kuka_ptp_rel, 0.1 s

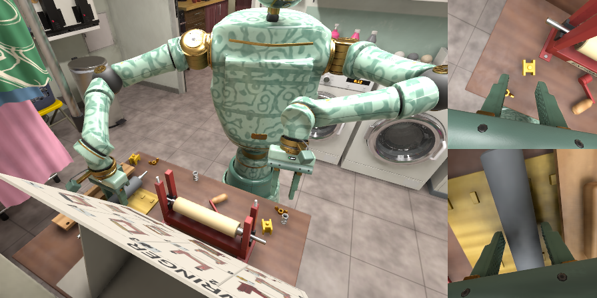R joints 59 69 -66 94 104 -95 -109, 453 -440 34, 1 -1 -100, -33 -94 1, 51. L joints 105 25 -108 119 90 -85 -62, 453 54 136, 38 -8 -92, -12 -99 4, 38. Torso joints 337. Base. Camera 868 -64 619, -77 -8 -64, -11 99 1

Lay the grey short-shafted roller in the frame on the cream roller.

R: PTP_REL {A1 -0.02, A2 -0.13, A3 -0.02, A4 -0.14, A5 -0.08, A6 0.06, A7 -0.05}
